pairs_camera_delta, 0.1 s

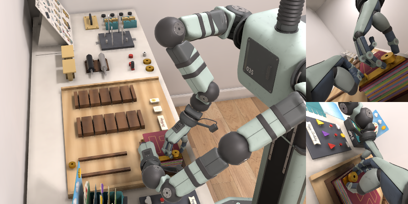R 78 172 1430, 0 79 61, -87 29 -39, 31, tips 12 17 104, 20 61 105, 5 61 105, -8 34 54. L -3 179 1439, 7 27 96, 31 91 -28, 0, tips 18 -37 68, 15 -35 102, 5 -36 63, -8 -34 56. Base. Camera 1087, 1 -80 -60

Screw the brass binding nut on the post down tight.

R: position x=+0 y=+0 z=+0 rotation rx=+0.1 ry=-9.1 rz=-7.0 grip=+1 thumb thumb_x=+0 thumb_y=+0 thumb_z=+0 index index_x=+0 index_y=+1 index_z=+0 middle middle_x=+0 middle_y=+0 middle_z=+0 ring ring_x=+0 ring_y=+0 ring_z=+1 | L: position x=+1 y=+4 z=+2 rotation rx=-0.3 ry=+0.2 rz=-0.3 thumb thumb_x=+1 thumb_y=+0 thumb_z=+0 index index_x=+2 index_y=+7 index_z=-4 middle middle_x=+0 middle_y=+0 middle_z=+0 ring ring_x=+0 ring_y=+0 ring_z=-1 | base forward=+0 left=+0 turn_left=+0.0
